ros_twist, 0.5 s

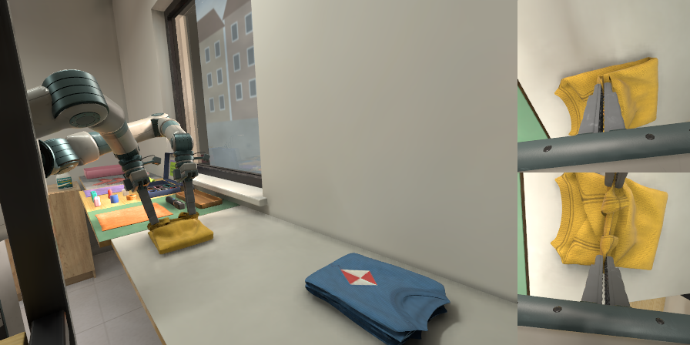R 445 172 67, 33 -14 -93, 58 -75 32, 5. L 546 255 68, 15 -29 -94, 58 -75 32, 4. Base. Camera 895 -642 353, -11 98 -17, 99 10 -6

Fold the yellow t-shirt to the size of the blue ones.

right_twist: {linear: {x: -0.016, y: 0.021, z: -0.045}, angular: {x: -0.01, y: -0.02, z: 0.01}}
right_gripper: {position: 0.000}
left_twist: {linear: {x: -0.016, y: 0.021, z: -0.045}, angular: {x: -0.02, y: -0.01, z: 0.00}}
left_gripper: {position: 0.000}
cmd_vel: {linear: {x: 0.000, y: 0.000}, angular: {z: 0.000}}
